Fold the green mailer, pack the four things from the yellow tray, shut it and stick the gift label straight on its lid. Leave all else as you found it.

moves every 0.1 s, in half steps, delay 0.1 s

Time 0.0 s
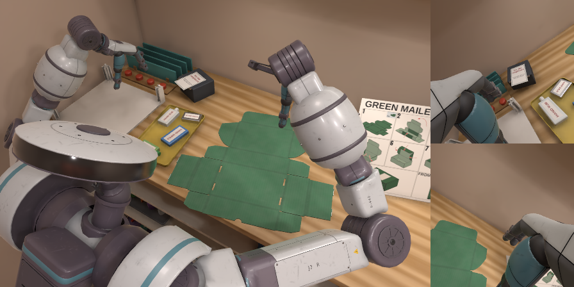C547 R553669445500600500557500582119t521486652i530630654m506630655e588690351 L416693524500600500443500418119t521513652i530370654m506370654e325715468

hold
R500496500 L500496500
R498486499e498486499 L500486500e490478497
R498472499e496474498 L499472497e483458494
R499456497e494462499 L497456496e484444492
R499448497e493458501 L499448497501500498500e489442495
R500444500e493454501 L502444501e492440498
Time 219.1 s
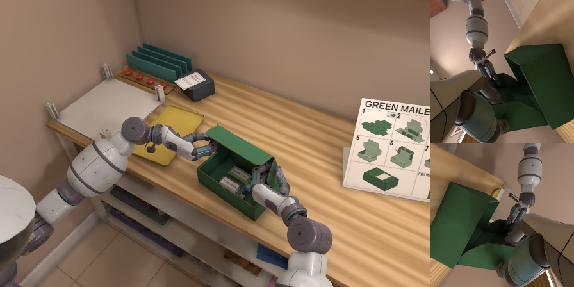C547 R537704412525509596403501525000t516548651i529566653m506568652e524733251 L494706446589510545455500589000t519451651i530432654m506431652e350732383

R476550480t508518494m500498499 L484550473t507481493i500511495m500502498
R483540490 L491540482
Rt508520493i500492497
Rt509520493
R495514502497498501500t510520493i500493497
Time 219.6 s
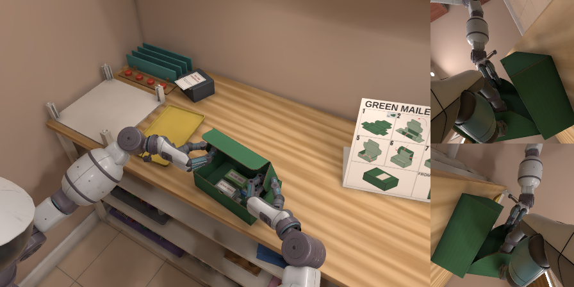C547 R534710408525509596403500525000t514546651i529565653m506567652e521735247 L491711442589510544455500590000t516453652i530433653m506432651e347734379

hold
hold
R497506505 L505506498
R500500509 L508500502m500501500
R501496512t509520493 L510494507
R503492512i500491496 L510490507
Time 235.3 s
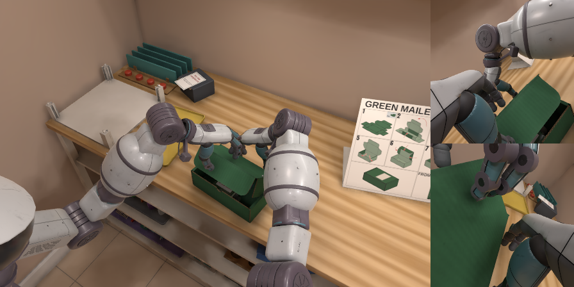C547 R526729447500600500427500569090t521503653i530613654m506613654e531696324 L502705425510599506413512452063t522484653i530401654m506401654e391730388

L516542517497500507500
L508540511501500498500
L496536498508500484500i499500500
L486534491516500472500
L484534488519500469500t500492500i500504500m500501500
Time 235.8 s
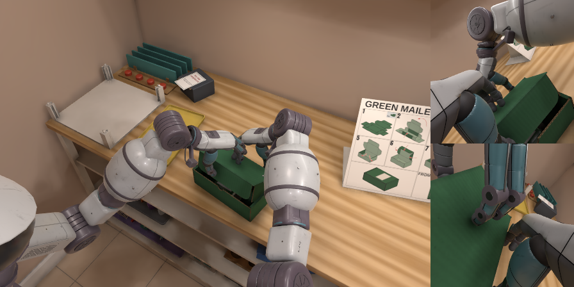C547 R526729448500600500427500569090t521503653i529613654m506613654e531697324 L502714425520597511415523453066t521487653i530400654m506401654e385735382

L486528491515500474500m500502500
L494516495
Ri501500500 Li500504500
Li500503500
Lt500494500
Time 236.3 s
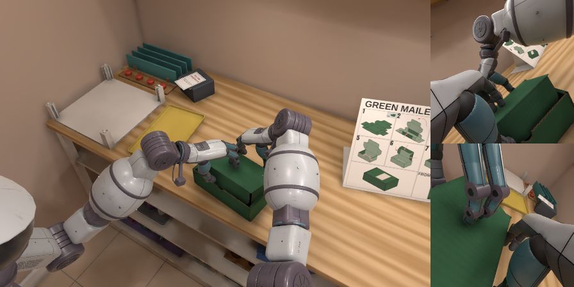C547 R526729448500600500428500569090t521503653i530613654m506613654e531696324 L501716424529595515417533454062t522485653i530401654m506402654e376740375

Lt500495500i500502500
L500502500t500498500i500501500
Ri501500501 L497500496498502504500t500501500i500501500
L495498491497502505500i500499500m500499500
L494498490497502507500
L492500489497502507500
Ri500500499 L493504488496502509500t500501500i500501500m501500500
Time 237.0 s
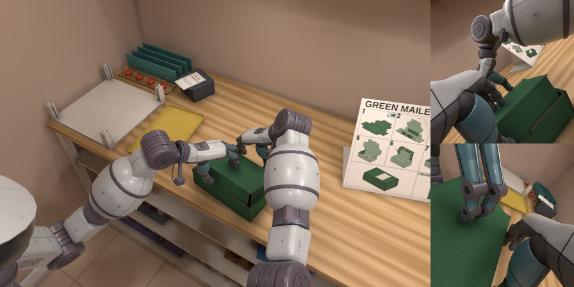C547 R526729448500600500427500569090t521503653i531613655m506613654e531697324 L500716423525596514416529454066t522486653i530399655m505400654e377739376

Ri499500499 L491514487495502511500t500504500i500498500m500498500
L491526487492502512500t500507500i500493500m500492500
L492532489491500514500t500509500i500489500m500488500
L493536492491500514500t500506500i500489500m501489500
L497528496494500513500i500496500m501492500
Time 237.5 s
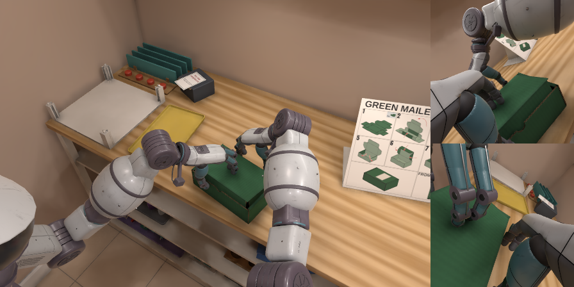C547 R526729448500600500427500569090t521503653i530613654m506613654e531696324 L497720420517598509413519454084t522494653i530389655m505390654e377738377

Li500501500
hold
Li500502500
Lm500499501
R502494501 L502496501m500500501
R501478503e491482505 L501480503m500501501e498478504
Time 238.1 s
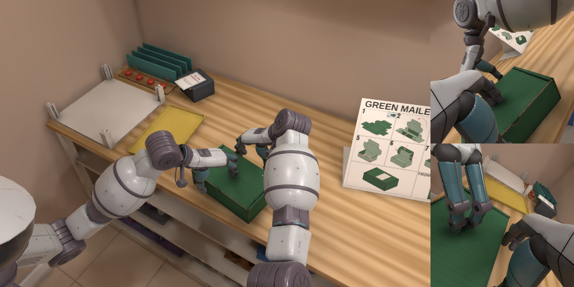C547 R526729448500600500427500569090t521503653i530613654m506613654e531696324 L497723419513599507413515453088t522496653i530389655m506385654e378738378

R503456504e483462507 L503460504500500500500m500502500e495456506
R500434504503500499500e479446508 L501438503501500498500m500503500e493438510
R500432500501500498500e480444506 L498434499501500498500e493436510
R501440498e480442504 L500438500e494438508
R502448501e481440502 L502448501e492440503
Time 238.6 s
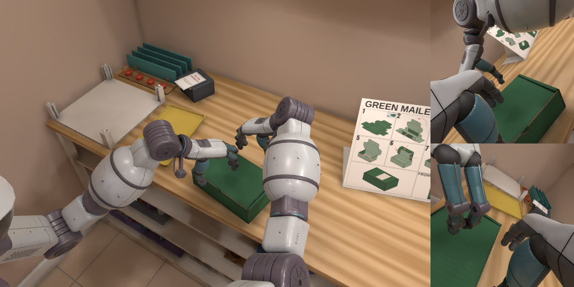C547 R526713448501600501427500569090t521503653i530613654m506613654e527684326 L497708420514599508413516454087t522496653i530389655m506388655e377724380

R500460500e479442501 L502458501e489442499
R500462500e478442500 L500462500e487442496
R498468499e471442501 L498468499e484442492
R497486496e466444502 L497484496499500502500e478446485
R495508496497500501500e471470501 L497502496497500501500e481468489
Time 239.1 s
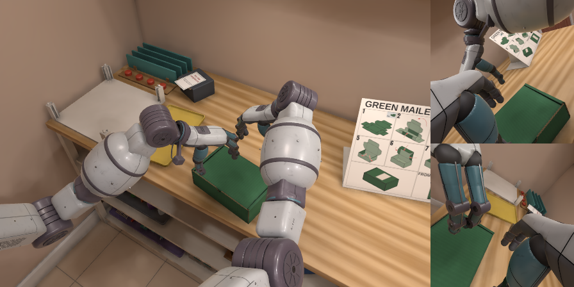C547 R526704448501600501427500569090t521503653i530613654m506613654e520669326 L497699420513599508413515454087t522496653i530389655m506388655e373709379

R497518496 L496514498497500501500
hold
hold
R504484502
R500496496t500502500i500498500m500498500 L497498501t500498500i500501500m500501500
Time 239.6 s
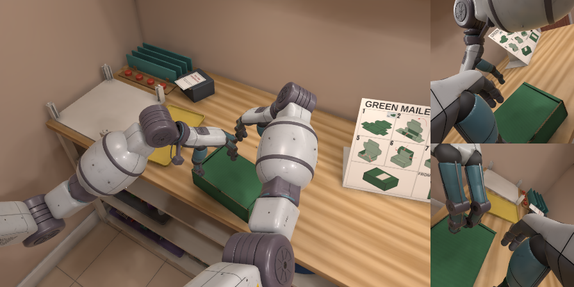C547 R526707448500600500427500569090t521503653i530613654m506613654e518668327 L497701420513599507413515453087t522496653i530389655m506388655e372708378

R506484492502502501500 L485500535501498498500t500496500
R515468487502504501500t500502500i500498500 L474498578504496495500t500491500i500505500m500503499
R523472480503506504500 L465502605505494494500t500498500i500502500m500502500
R524486474503508504500t500506500i500496500m500498500 L462504608505494494500t500495500i500503500m500502500
R528494469503508504500t500502500i500498500m500499500 L462502608506494492500t500489500i500507500m500505500
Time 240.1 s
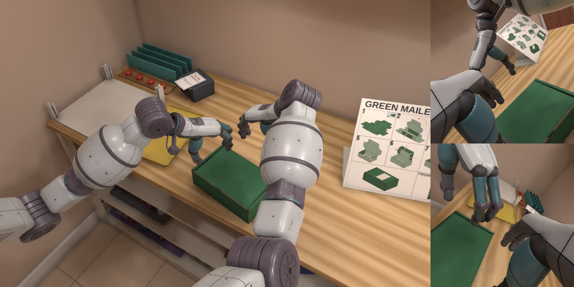C547 R529702444499600502430498571086t521505653i530611654m506611654e522671322 L492701435515598509414518451078t522490653i530392655m506391654e366705382

R530492470504508502500t500504500i500496500m500496500 L463500606506494492500t500499500i500502500m500503500
R530492470504508502500t500505500i500495500m500495500 L463500606506494492500t500501500m500501500
R527494471503508504500i500494500m500495500 L462502608505494494500t500503500i500501500m500501500
R527492471505508504500t500505500i500495500m500495500 L463502606505494494500i500501500m499500500
R529492472505508504500t500505500i500495500m500495500 L463502606506494492500t500494500i500504500m500502500
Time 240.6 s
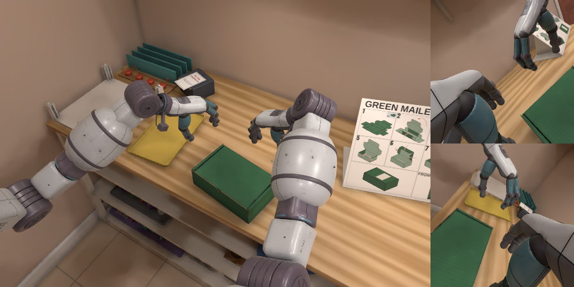C547 R537700436497600506436494576070t522513653i529603654m506604654e526676313 L481702466521597514418525448071t522487653i530396655m506394654e360700389

R529494472503508504500i500496500m500495500 L463504604506494492500t500498500i500502500m500503500
R528492469503508504500t500504500i500496500m500495500 L463502606506492492500t500498500i500504500m500505500
R528494469503508504500t500504500i500496500m500495500 L463500606505492494500m500505500
R528494469504508502500t500504500i500495500m500495500 L462504604505494494500t500496500i500503500m500501500
R527494471504508502500t500504500i500496500m500495500 L463502604508494493500t499500500i500501500m500501500
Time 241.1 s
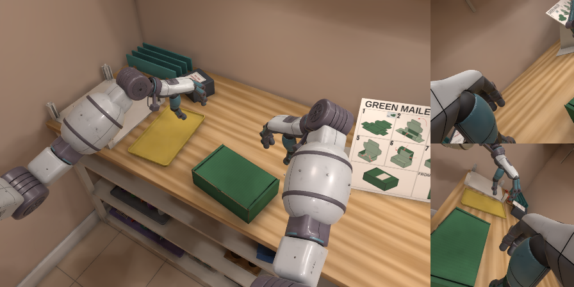C547 R543699429495599509441490580058t522519653i529597654m506597654e529680305 L473703490525595519423531445063t522483653i530401655m506400654e359694395

R527494471503508504500t500504500i500496500m500495500 L463504606508494493500t500498500i500503500m500504500
R529494472503508504500t500504500i500496500m500496500 L463502606505494494500t500496500i500503500m500502500
R529492472503508504500t500504500i500496500m500496500 L463502606505492494500t501488499i500508499m500504499
R528496469504510502500t500504500i500496500m500496500 L463504604505492494500t500499500i500502500m500502500
R528494469505510503500t500504500i501496500m500496500 L463504604508494493500t499499500i500502500m500505500
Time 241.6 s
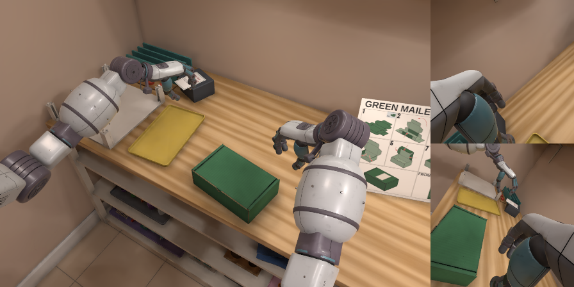C547 R550697422493599512447486584045t522524653i529590654m506590654e532683296 L464704518530592524428538442049t522475653i530407654m506403654e363685403

R527492471505508503500t500504500i501496500m500496500 L465502605508494493500i500501500
R529494472503508504500t500504500i500496500m500496500 L466504603505494494500t500494500i500504500m500501500
R527494471503508504500t499504500i500496500m500496500 L465504605505492494500t501500500i500501500m500500501
R527494471503508504500t499504500i500497500m500497500 L467504602507492495500t501500500m500500501
R518498480t500504500 L479504567t500491498i500506499m500504499
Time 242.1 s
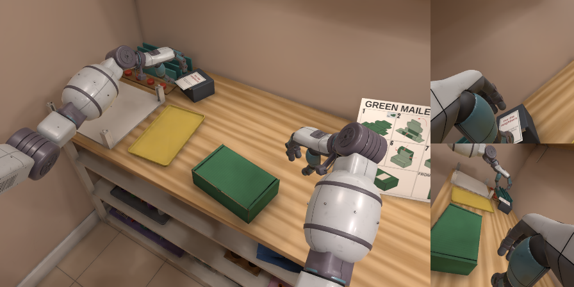C547 R557696415492598517455482587033t521530653i530583654m506584654e534686288 L455704545534589530433545441047t522475653i529409654m506406655e374669414

R508498493t501505499i500497499m500498499 L494500526503498499500t499500500i500501500m500502499
Rt501500500i500500501m500499500 Lt500498500i500501500m500502499
Rt500501500i499500500 Lt500504501i500498501m500501501
Rt500507499i500496499m500498500
Rt499500500i500500499m500501500
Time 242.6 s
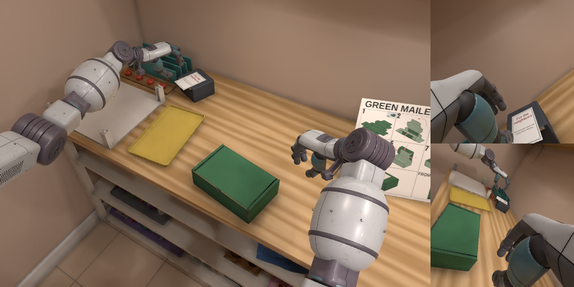C547 R559695413491598517456481588027t522534653i530582654m506582654e534686288 L453705551535588531435547441042t522473653i529410655m506410655e376666415

Ri500501500
L501498498
Ri500501501
hold
hold
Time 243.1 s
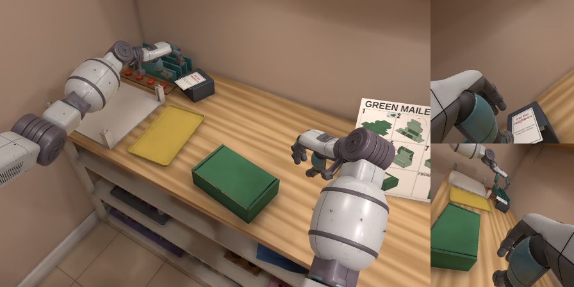C547 R559695413491598517456481588028t521534653i530582655m506583654e534686288 L453704551535588532435547441043t521474653i529410655m506410655e376667415

Li500499500
Lt500504501i500495501m500504498
Lt500515502i498482502m500520485
Lt500527501i495475501m501530466
Lt501529499i493469497m502528449
Lt500523497i494478496m502514457
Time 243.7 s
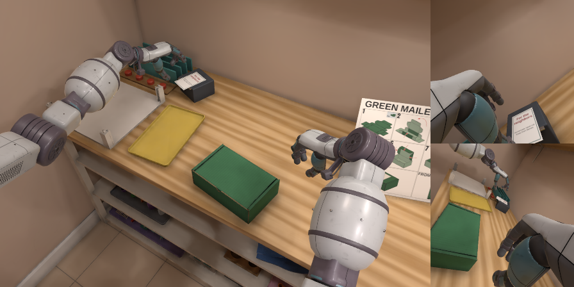C547 R559695413491598517456481588028t521534653i530582655m506583654e534686288 L453704551535588532435547441067t522500655i525381656m507442617e376667415

Lt500514497
Li499497499m501500492
hold
Lm500500499
Lt500498501i500503501
L498502499503500499500
